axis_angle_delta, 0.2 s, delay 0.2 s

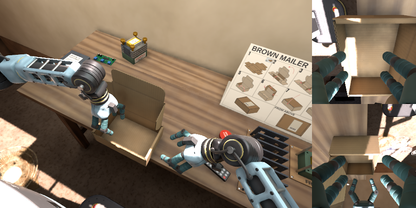R 390 -191 989, 2 63 -78, -100 2 -1, 56, tips 18 -36 131, 19 36 131, -19 37 131, -19 -36 131. L 398 47 962, 1 -14 -99, 100 -2 1, 56, tips 19 37 131, 19 -36 131, -19 -35 131, -19 37 131. Base. Camera 172 -205 1512, 55 22 -81, 43 -90 5

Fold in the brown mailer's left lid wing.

right position: -2.9 8.7 -1.8; rotation: -1.00 0.04 0.01 22.7; gripper: 5.6; thumb: 0.0 0.0 -0.1; index: 0.0 0.0 0.0; middle: 0.0 0.0 0.0; ring: 0.0 0.0 0.0
left position: 1.2 10.1 0.6; rotation: -1.00 0.06 0.01 25.9; gripper: 5.7; thumb: 0.0 0.0 0.0; index: 0.0 0.0 0.0; ring: 0.0 -0.1 0.0
base: 0.0 0.0 0.0
